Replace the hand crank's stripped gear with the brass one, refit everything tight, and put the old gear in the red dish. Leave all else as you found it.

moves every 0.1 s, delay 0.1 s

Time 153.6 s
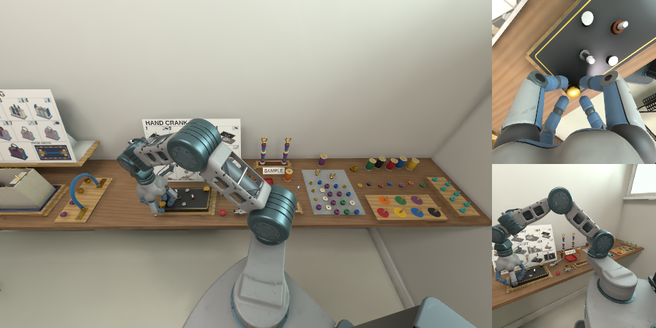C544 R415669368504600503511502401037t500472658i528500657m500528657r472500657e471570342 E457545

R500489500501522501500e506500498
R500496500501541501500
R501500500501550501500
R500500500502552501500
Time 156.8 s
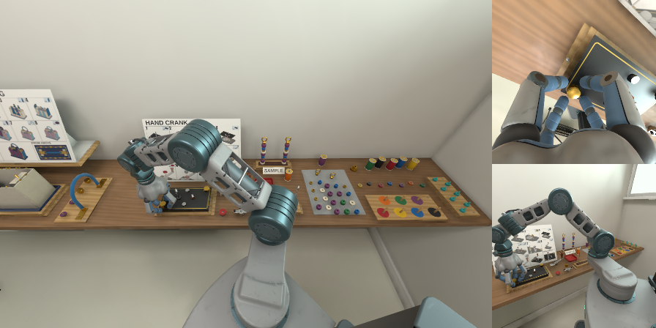C544 R415670368504600502597497476037t500472658i528500657m500528658r472500657e471571342 E457545

Rt500506500i496500500m500495500r504500500
hold
Rt500506500i496500500m500495500r505500500
Rt500506500i495500500m500495500r505500500
Rt500506500m500495500r504500500
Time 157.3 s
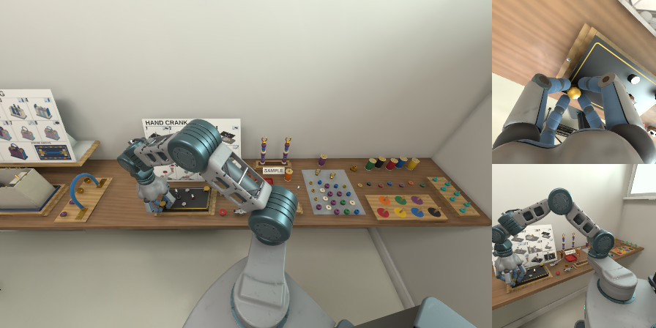C544 R414670368504600502597497476025t500479658i524500657m500523658r476500657e471571342 E457545

Rt500501499i495500500m500495500r505500500
Ri500500501m500499500r505500500
Rt500504498i498500499m500497498r501500499
Rt500514494i485500492m500484492r513500493
Rt500520490i474500485m500474485r524500486
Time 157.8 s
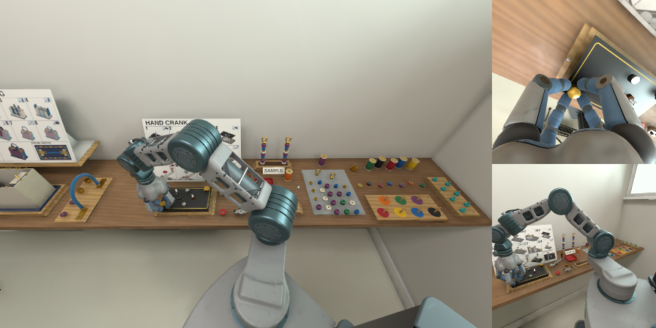C544 R414670368504600502597497476022t500479658i521500658m500521658r480500658e471571342 E457545

R501500500500489500500t500521489i473500483m500472483r526500484
R501499500499468499500t500521488i472500482m500471482r527500483
R501499500498453498500t500522488i470500482m500469481r529500482
R501499500498448498500t500524486i467500479m500466478r531500479
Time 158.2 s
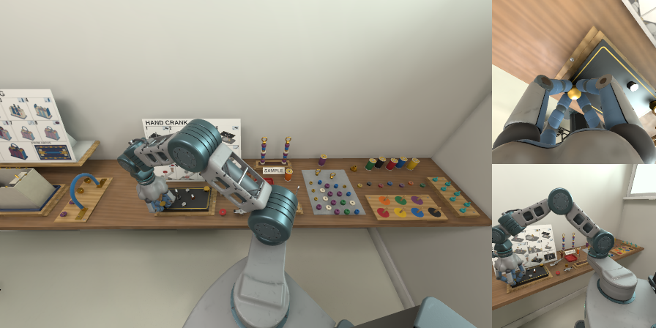C544 R414670368503600503600497497018t500482657i519500657m500519657r482500656e471571342 E457545

R501499500498448499500t500525486i467500478m500465477r532500478e502501500
R501499500498448499500
R501499500498447499500
R500499500499447498500
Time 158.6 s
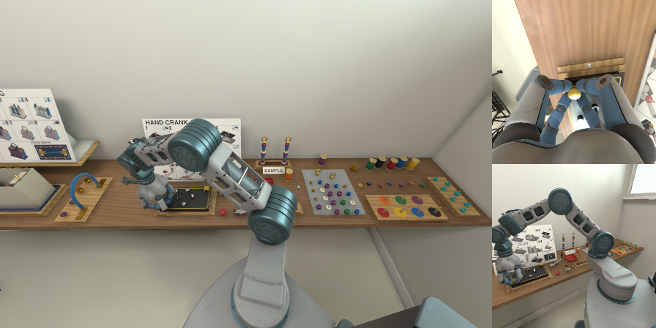C544 R414669368503600502573496568017t500482657i519500657m500519657r482500656e471571342 E457545

R500499500499448498500e500503499
R500499500498448498500
R500499500498448498500
R500499500498448498500
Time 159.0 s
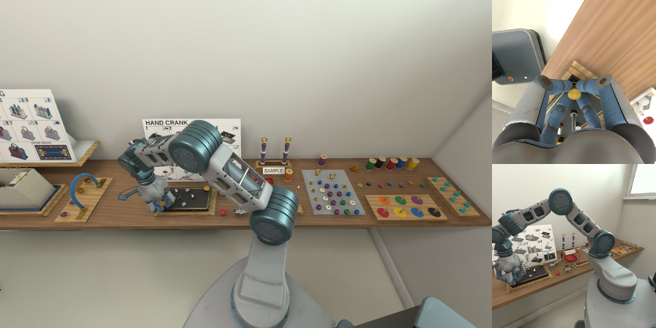C544 R414670368503600503504497600017t500483657i518500656m500519657r482500656e471571342 E457545

R500499500498447498500
R500499500498447498500
R500499500498448498500e502501499
R500499500498448499500
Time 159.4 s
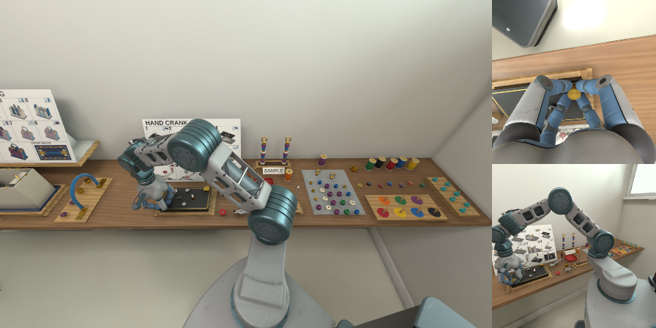C544 R415670368503600503433500574017t500483657i518500656m500519657r481500657e471571342 E457545

R500499500498447499500
R500499500499447498500r533500477
R500499500499448498500
R500499500499448498500e500503499
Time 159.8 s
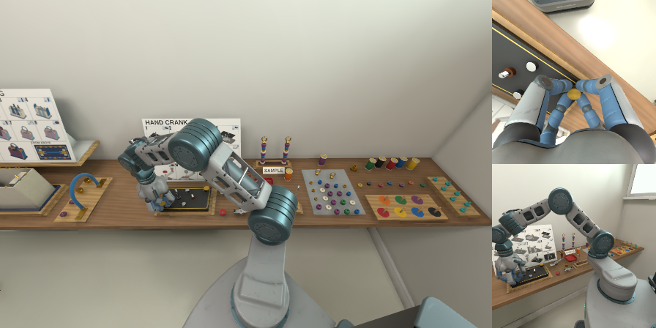C544 R415669368503600502401503515017t500482657i518500656m500519657r481500657e471570342 E457545

R500499500499448498500
R500499499498448498500
R500499499498447498500
R500499499499447499500
